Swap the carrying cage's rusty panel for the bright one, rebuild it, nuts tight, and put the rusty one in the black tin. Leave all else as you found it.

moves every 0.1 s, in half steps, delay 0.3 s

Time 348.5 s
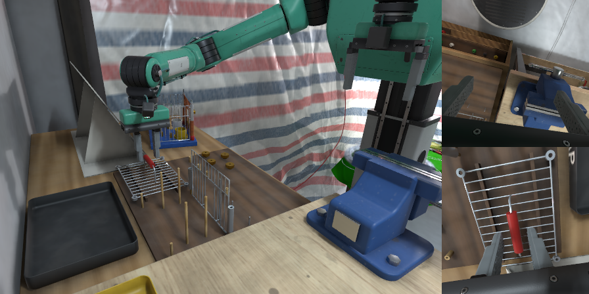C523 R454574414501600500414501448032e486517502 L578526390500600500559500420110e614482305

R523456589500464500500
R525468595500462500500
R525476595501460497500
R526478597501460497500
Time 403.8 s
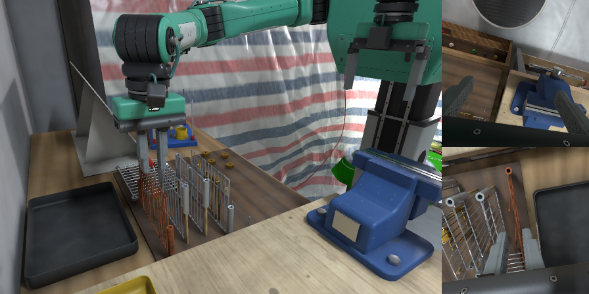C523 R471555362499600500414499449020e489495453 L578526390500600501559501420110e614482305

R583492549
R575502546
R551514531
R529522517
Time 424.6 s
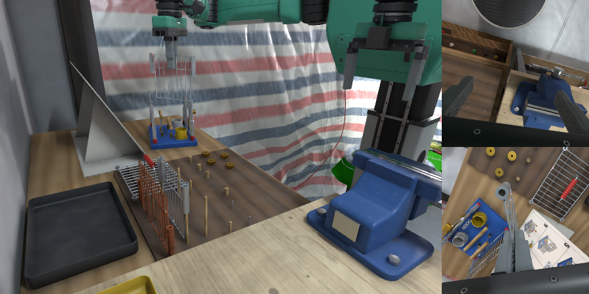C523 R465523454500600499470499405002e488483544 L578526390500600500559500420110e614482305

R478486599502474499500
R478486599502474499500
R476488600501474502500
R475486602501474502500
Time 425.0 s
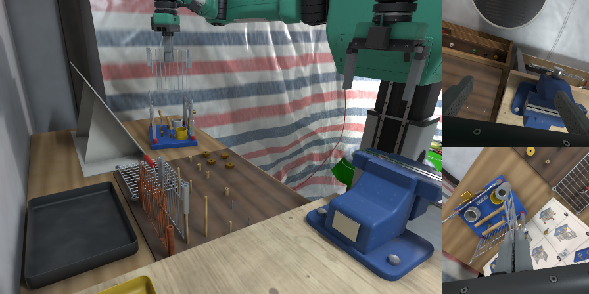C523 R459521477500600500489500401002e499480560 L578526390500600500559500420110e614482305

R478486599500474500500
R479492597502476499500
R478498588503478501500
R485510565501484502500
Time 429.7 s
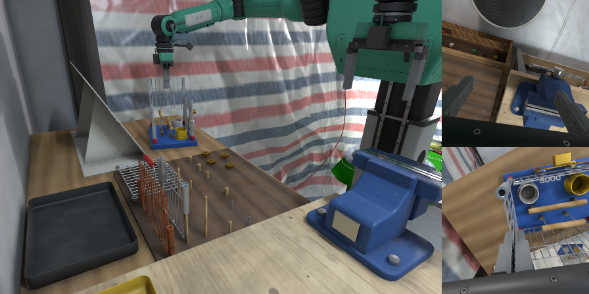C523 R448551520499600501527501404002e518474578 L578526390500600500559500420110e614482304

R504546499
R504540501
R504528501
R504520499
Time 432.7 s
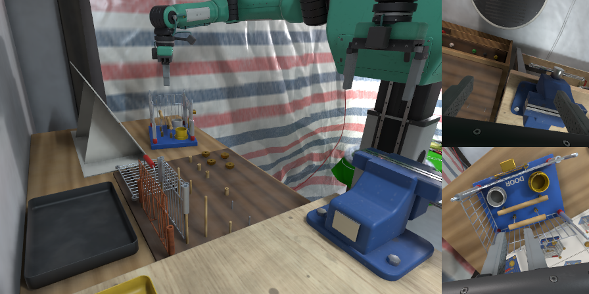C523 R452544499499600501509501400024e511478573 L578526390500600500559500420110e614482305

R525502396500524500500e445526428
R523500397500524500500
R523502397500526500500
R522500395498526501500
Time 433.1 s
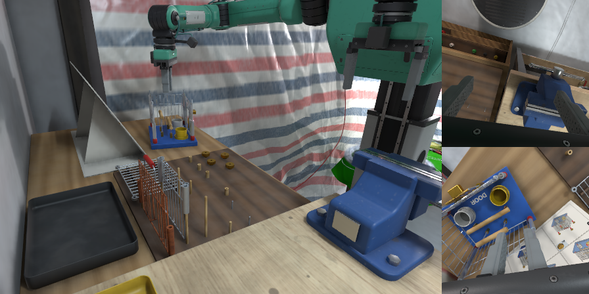C523 R457545476500600501489501401024e500485561 L578526390500600500559500420110e614482305

R523502397498526501500
R524502398500524500500
R525502398500524500500
R523500397499526503500
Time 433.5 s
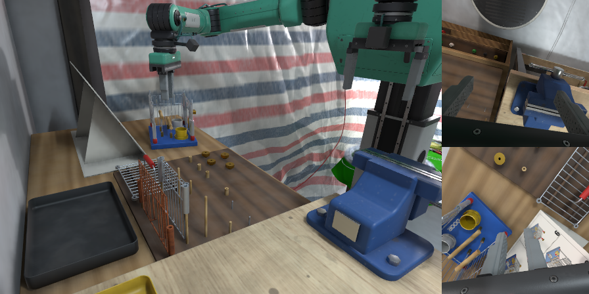C523 R461546453500600500470500405024e490491544 L578526390500600500559500420110e614482305

R523500397498526501500
R524502398500524500500
R524502398500524500500
R523502397498526501500
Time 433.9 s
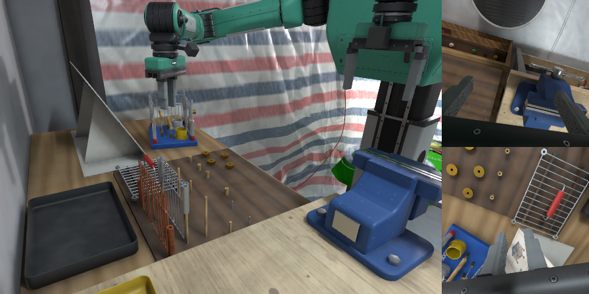C523 R465547430500600500452500412024e483497525 L578526390500600500559500420110e613482305

R523502397498526501500
R523500397499526503500
R523500397499524503500
R524502398498524501500
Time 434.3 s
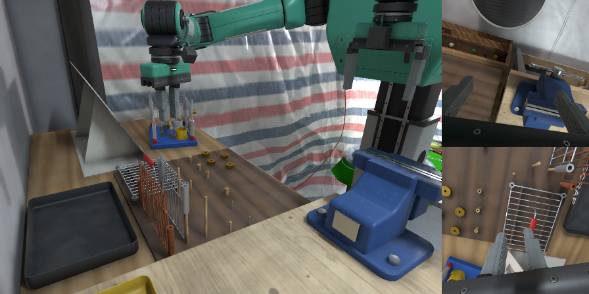C523 R470548408501600500436500423024e480500503 L578526390500600500559500420110e613482305

R521502397498526501500
R520506402498524501500
R520512412498522501500
R514522438498516501500
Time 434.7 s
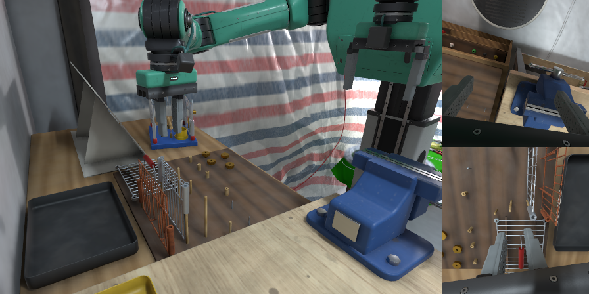C523 R474549385500600500422500437024e482502480 L578526390500600500559500420110e613482305

R508526468498508501500
R503518490
hold
hold
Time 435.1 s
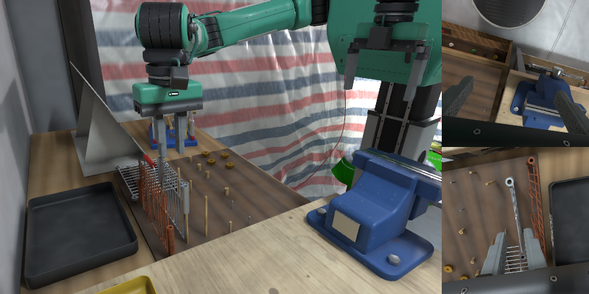C523 R478553368500600500414500449024e487502462 L578526389500600500559500420110e613482305

hold
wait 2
R499498504
hold
hold
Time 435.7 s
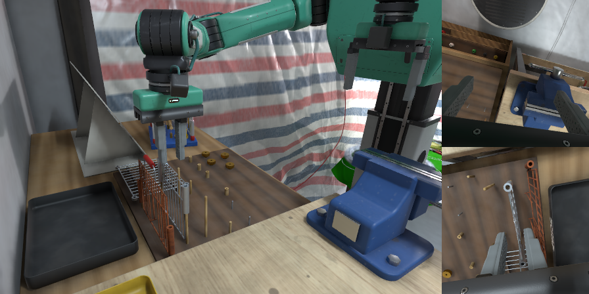C523 R478554367500600499414500449024e488503460 L578526390500600500559500420110e613482305

hold
R501518504
R501540504
R501550502502502499500
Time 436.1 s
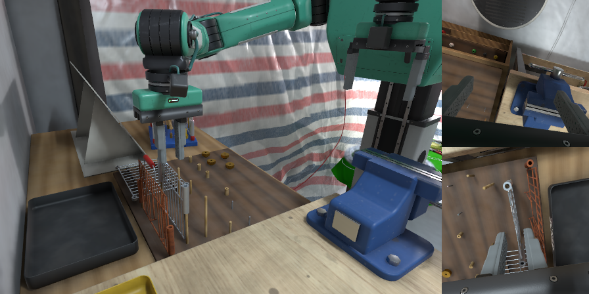C523 R478554367500600499414500449024e488503461 L578526390500600500559500420110e613482305

R501548502
R501544502
R501538504
R501520504
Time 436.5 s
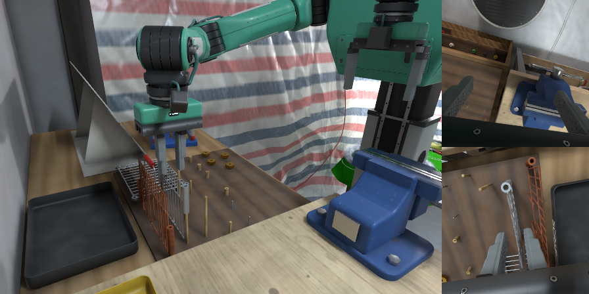C523 R477562367501600500414500450024e489506460 L578526390500600500559500420110e613482305

R501504502
hold
hold
R501498502501500502476
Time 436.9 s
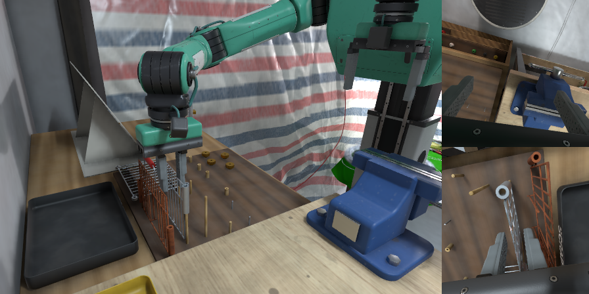C523 R478570368501600500414501450024e490510460 L578526390500600500559500420110e613482305

hold
hold
hold
hold
hold
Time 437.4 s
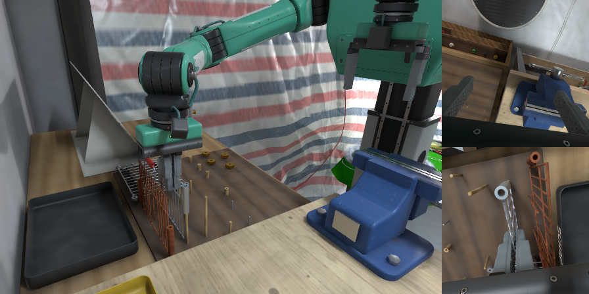C523 R477570367500600501414500450002e490510460 L578526390500600500559500420110e613482305

R501466504
R501434504
R501408502
R503396501
R503392501
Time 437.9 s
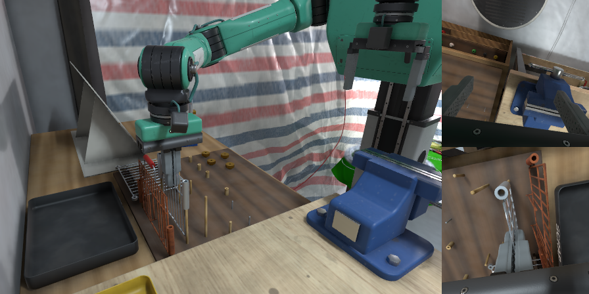C523 R477565367500600500414500450002e490509460 L578526389500600501559500420110e613482305

R503398503
R500418511500496500500
R497436527500492500500
R492456556500482500500
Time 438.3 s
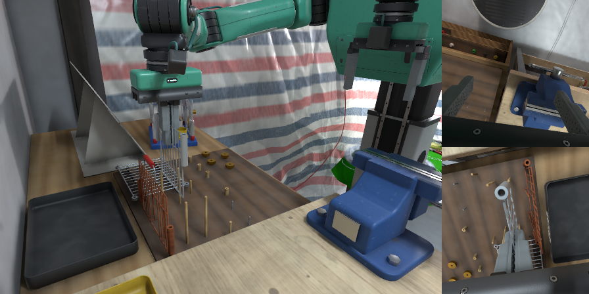C523 R477543368500600500414500450002e487499460 L578526390500600500559500420110e613482305

R489468582500472500500
R485476603500466500500e476504589
R485482607501464497500e480500594
R485486607501464497500e481476602
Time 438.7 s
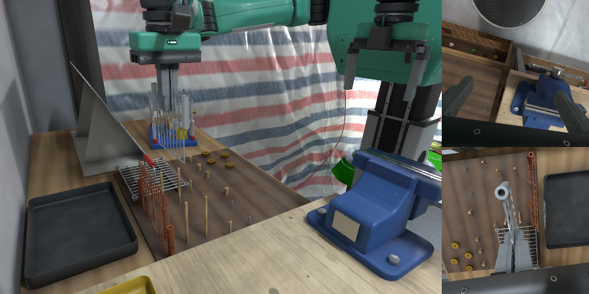C523 R476531376499600500419499441002e483492465 L578526389500600501559501420110e613482305

R485484607502464499500e485470603
R485484609502462499500
R485484607502462499500
R485484607500464500500
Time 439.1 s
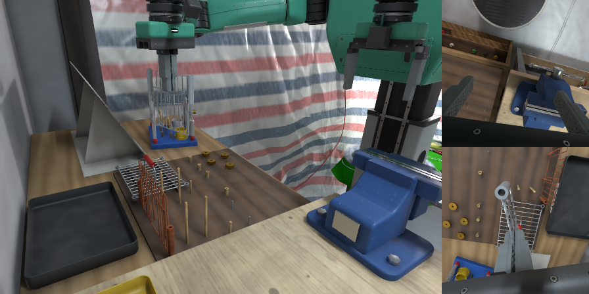C523 R472527399499600500438499422002e478490487 L578526390500600501559500420110e614482305

R483484608500464500500
R485484607502462499500
R485482607502462499500
R486482605502464499500
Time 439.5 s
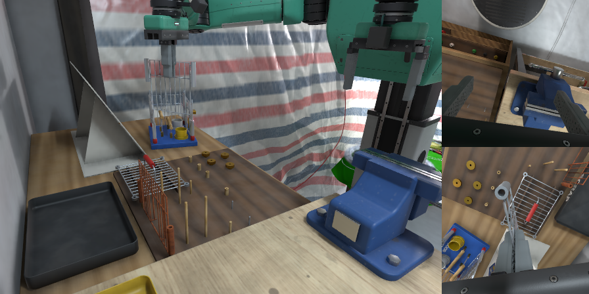C523 R469524422499600499462499407002e478487511 L578526390500600500559500420110e614482305

R485484607502464499500
R484484605500464500500
R486484605500464500500
R487486602501464502500
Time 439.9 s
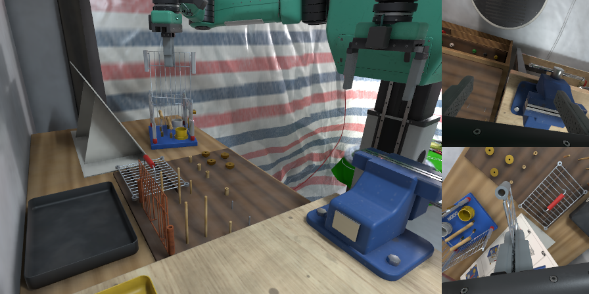C523 R465521446499600500490500400002e483484532 L578526390500600500559500420110e614482305

R488492593503468501500
R490506569502476499500
R496522542502484499500
R500536517
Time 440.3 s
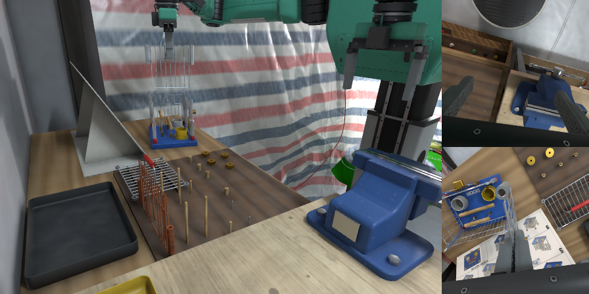C523 R461518469499600499517500401002e493481552 L578526390500600500559500420110e614482305

R501540504500498500500
R503524501
hold
hold
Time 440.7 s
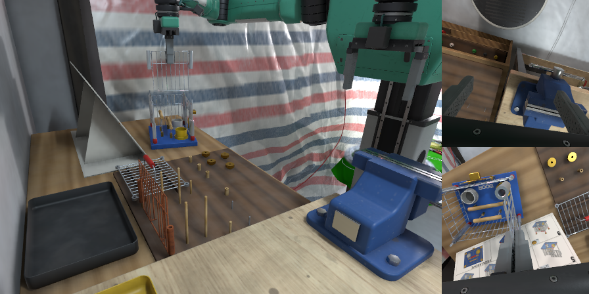C523 R460524477499600501527501404002e499481560 L578526390500600500559500420110e614482305

hold
hold
hold
R503498497
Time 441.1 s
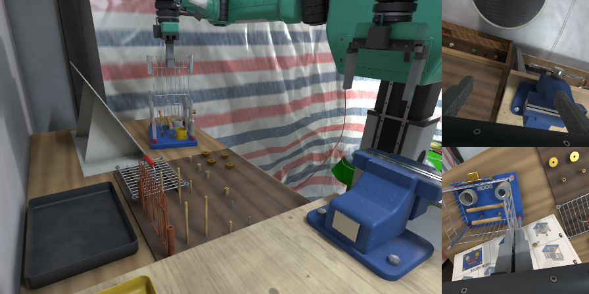C523 R460526477499600500527500404002e500481561 L578526390500600500559500420110e614482305

R505498496
hold
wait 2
R504512501
R504528501
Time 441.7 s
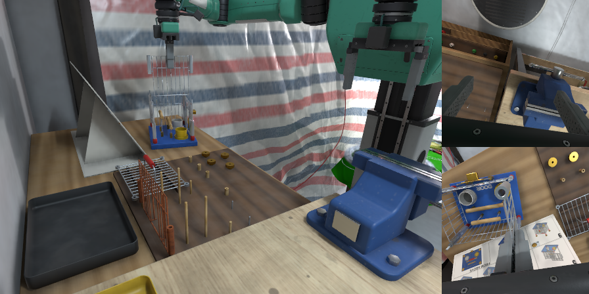C523 R460526476499600500527500404002e499481560 L578526390500600500559500420110e614482305

R504540501
R504544499
R504548499
R504546499
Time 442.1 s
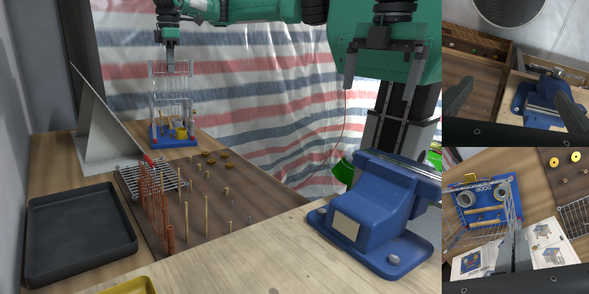C523 R460531477500600500527500404002e500482561 L578526390500600500559500420110e614482305

R503542501
R503536501
R502520499
hold
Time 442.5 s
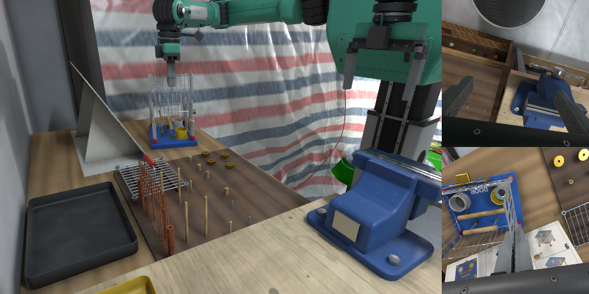C523 R460542476500600500527501404002e500484561 L578526390500600500559500420110e614482305

hold
hold
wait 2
R504502499501500502500
R504506499
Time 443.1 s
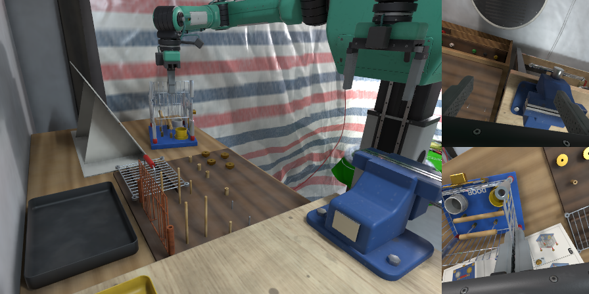C523 R460546476499600500527500404002e500485561 L578526390500600500559500420110e614482305

R504508499
R504508499e497496499
R504508501
R503508501
R502510499
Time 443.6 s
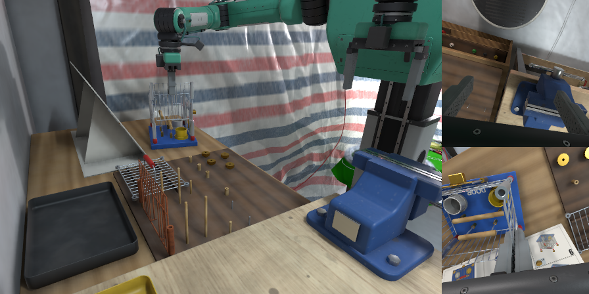C523 R460548476499600501527501404002e500485561 L578526390500600500559500420110e614482305

R504508499
R504502499
hold
hold
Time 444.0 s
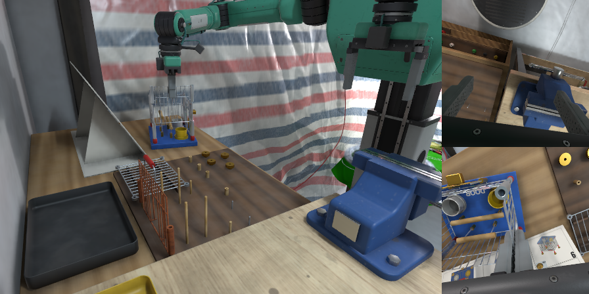C523 R460550476499600501527501404002e500485560 L578526390500600500559500420110e614482305

R504518499
R504540499
R504548499
R504546499
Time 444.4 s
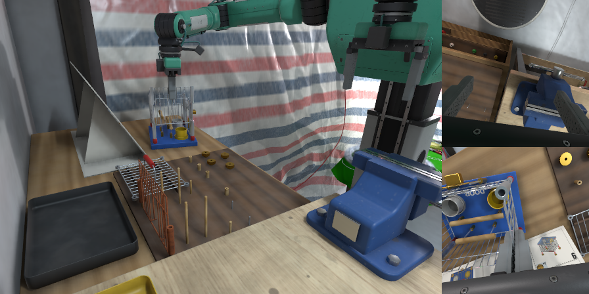C523 R460551476499600501527501404002e500485560 L578526390500600500559500420110e614482305

R504540499
R504530499
R504522499
R504516499
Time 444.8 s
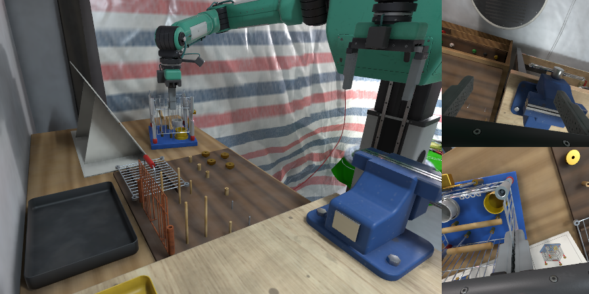C523 R460561477499600501527501404002e499488559 L578526390500600500559500420110e614482305

hold
hold
R502498499500500500500
hold
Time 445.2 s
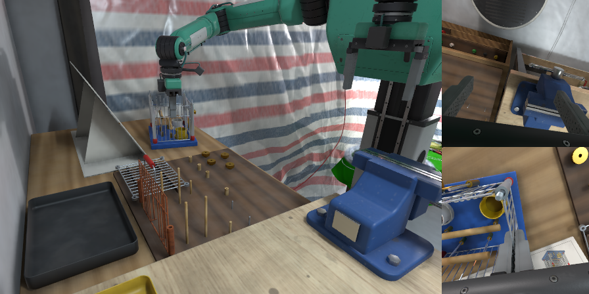C523 R460567477499600501527501404002e499489559 L578526390500600500559500420110e614482305

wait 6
R502498499500500500518
hold
hold
hold
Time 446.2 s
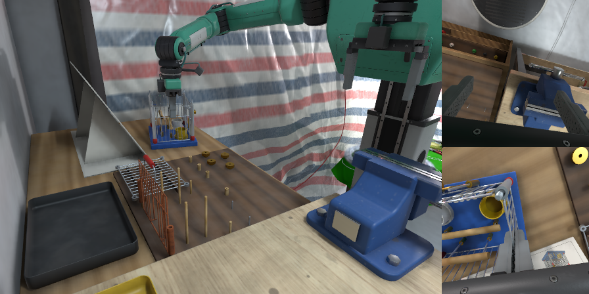C523 R460567477499600501527501404002e499489558 L578526390500600500559500420110e614482305

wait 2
R504472501499500503500
R506444498
R506424498
R506418498500502500500
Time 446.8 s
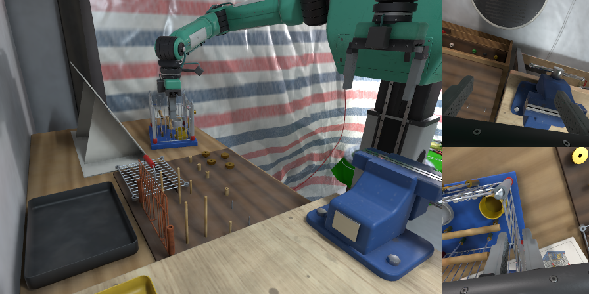C523 R460566476499600501527501404020e499489558 L578526390500600500559500420110e614482305

R504434492502506499500
R502454480502512499500
R498480458500524500500
R497498437500536500520
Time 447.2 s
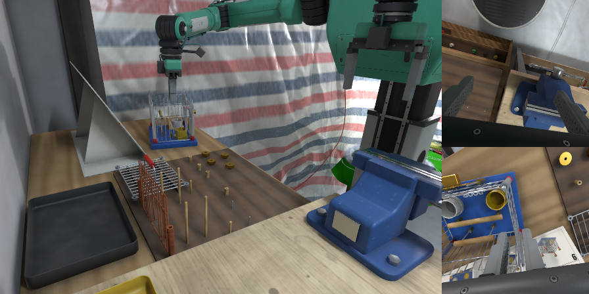C523 R461550476498600500526500403020e500486561 L578526390500600500559500420110e614482305

R497514418500548500500
R495524408498554501500
R495528406497556499500
R494528405497558499500e462526410
